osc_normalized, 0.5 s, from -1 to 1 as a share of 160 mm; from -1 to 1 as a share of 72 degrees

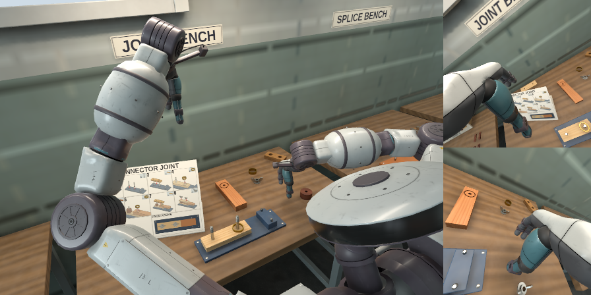R 663 -243 982, -1 1 -100, 90 -43 -2, 76, tips 21 10 153, 34 106 155, 9 106 154. L 720 182 1406, 0 0 -100, -100 0 0, 119, tips 21 14 152, 30 -130 154, 6 -130 154. Base. Camera -76 387 1702, 80 -37 -48, -45 -89 -7

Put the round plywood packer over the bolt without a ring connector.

[0.088, -0.678, -0.170, -0.002, 0.003, -0.251, -0.27, 0.000, 0.000, 0.000, 0.000, 0.000, 0.000, 0.000, 0.000, 0.000, 0.000, 0.000, 0.000, 0.000, 0.000, 0.000, -1.00, 0.000, 0.000, 0.000, 0.000, 0.000, 0.000, 0.000, 0.000, 0.000, 0.000, 0.000, 0.000]
